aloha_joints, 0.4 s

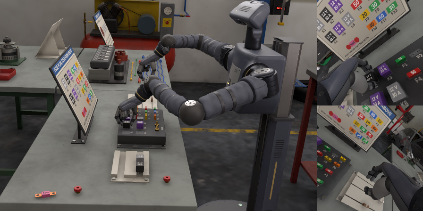R joints 95 78 -86 126 -113 74 -125, 478 -320 983, 0 0 -100, 100 -7 0, 23, tips 14 28 124, 24 66 125, 6 65 125, -10 40 66, -22 39 60. L joints 73 21 -79 94 40 -81 68, 595 14 872, 1 0 -100, -100 7 -1, 24, tips 14 -28 124, 24 -66 125, 6 -67 125, -10 -43 56, -22 -42 51. Torso joints 629. Base. Camera 672 1611 1554, -13 -93 -35, -99 12 5
[1.274, 0.360, -1.384, 1.640, 0.693, -1.408, 1.193, 0.25, 0.014, -0.028, 0.124, 0.024, -0.066, 0.125, 0.006, -0.067, 0.125, -0.010, -0.043, 0.056, -0.022, -0.042, 0.051, 1.658, 1.367, -1.494, 2.204, -1.977, 1.299, -2.183, 0.24, 0.014, 0.028, 0.124, 0.024, 0.066, 0.125, 0.006, 0.065, 0.125, -0.010, 0.040, 0.066, -0.022, 0.039, 0.060, 0.629, 0.000, 0.000, 0.000]

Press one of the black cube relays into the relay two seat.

[1.269, 0.360, -1.386, 1.635, 0.697, -1.408, 1.188, 0.09, 0.016, -0.044, 0.120, 0.023, -0.059, 0.123, 0.006, -0.060, 0.123, -0.010, -0.043, 0.056, -0.021, -0.042, 0.051, 1.658, 1.362, -1.494, 2.198, -1.975, 1.300, -2.185, 0.23, 0.015, 0.028, 0.124, 0.024, 0.066, 0.125, 0.006, 0.065, 0.125, -0.010, 0.040, 0.066, -0.022, 0.039, 0.059, 0.628, 0.000, 0.000, 0.000]
